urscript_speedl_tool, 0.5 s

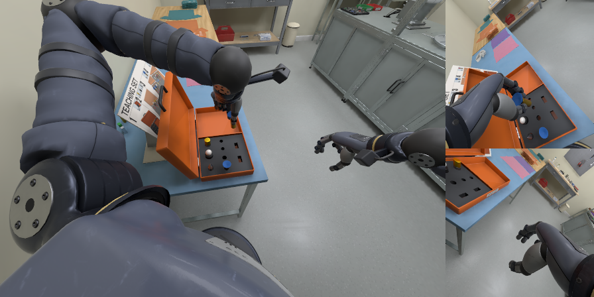R 336 409 253, -1 100 0, -22 0 97, 52, tips 15 13 124, 24 81 125, 6 80 126, -10 40 66, -22 39 59. L 32 328 353, 8 100 -4, 11 -5 -99, 11, tips 15 -34 124, 24 -59 125, 6 -60 124, -10 -43 56, -22 -41 51. Base. Head 32 54. Camera 552, 0 81 58, 100 0 0

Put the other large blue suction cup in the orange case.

speedl(in_tool([0.000, 0.000, 0.000, 0.00, 0.00, 0.00]), a=5) # right
rq_move(116) # right
set_thumb([0.000, 0.000, 0.000]) # right
set_index([0.000, 0.000, 0.000]) # right
set_middle([0.000, 0.000, 0.000]) # right
set_ring([0.000, 0.000, 0.000]) # right
set_little([0.000, 0.000, 0.000]) # right
speedl(in_tool([-0.037, 0.018, 0.114, 0.07, -0.09, -0.63]), a=5) # left
rq_move(255) # left
set_thumb([0.000, -0.004, 0.000]) # left
set_index([0.000, 0.000, 0.001]) # left
set_middle([0.000, 0.002, 0.000]) # left
set_ring([0.000, 0.001, 0.000]) # left
set_little([-0.002, -0.002, -0.002]) # left
set_base([0.000, 0.000, 0.000])
set_head([0.00, 0.00])
